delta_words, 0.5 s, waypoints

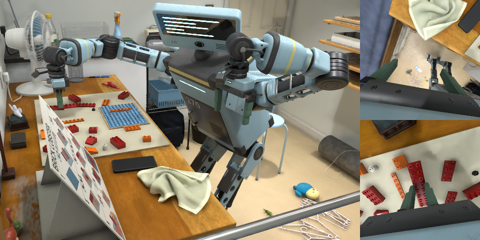R -489 576 1349, -1 100 0, -39 -1 92, 25. L 177 417 956, 0 100 0, -61 0 79, 110. Base. Camera 645, 2 42 91, 100 -5 0

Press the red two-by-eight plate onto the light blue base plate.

R right 202 up 12 away 4 tipaway 0 close 25 L right 0 B500500500
